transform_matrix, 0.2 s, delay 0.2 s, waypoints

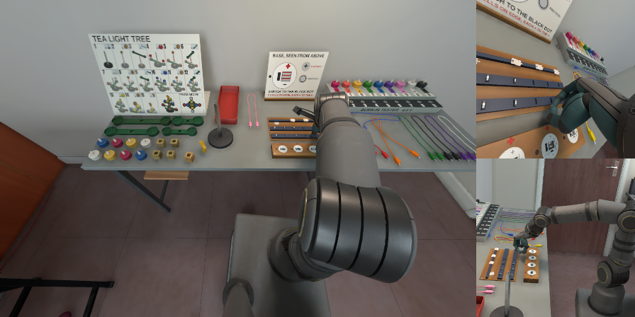R 440 -78 37, -1 6 -100, 75 -65 -5, 0, tips 15 32 90, 16 44 92, 5 37 56. Base. Camera 10 165 478, 56 5 -83, 9 -100 0
matrix: 0.657 0.754 -0.013 0.440 0.753 -0.655 0.060 -0.078 0.037 -0.049 -0.998 0.037; gripper: 0.000; thumb: 0.015 0.032 0.090; index: 0.016 0.044 0.092; middle: 0.005 0.037 0.056
base: 0.000 0.000 0.000

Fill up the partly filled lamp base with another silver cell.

matrix: 0.112 0.982 -0.152 0.397 0.994 -0.112 0.010 -0.092 -0.007 -0.153 -0.988 0.037; thumb: 0.015 0.035 0.089; index: 0.016 0.041 0.090; middle: 0.006 0.038 0.053
